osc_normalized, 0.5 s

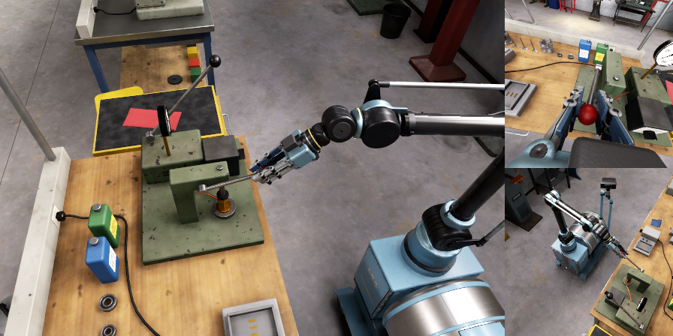R 351 682 283, -2 81 -58, 100 0 -3, 26. Camera -275 831 1059, 64 -13 -76, -20 -98 0

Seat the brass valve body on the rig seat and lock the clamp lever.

[-0.010, -0.022, -0.255, 0.041, 0.009, 0.001, 0.77]
